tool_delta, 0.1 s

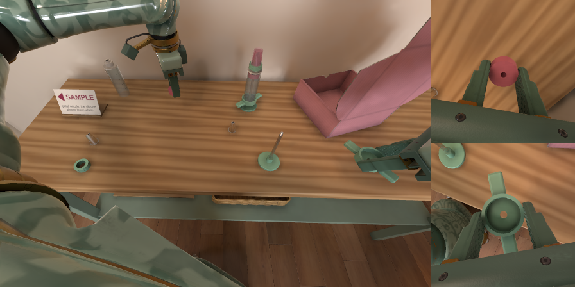R 308 297 179, -22 91 35, 84 0 54, 49. L -120 334 438, -1 100 1, -36 -1 93, 32. Base. Head 29 54. Camera 436, 0 81 58, 100 0 0

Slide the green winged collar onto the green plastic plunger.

R544460502510501479490 L500500500500500500490 E499500
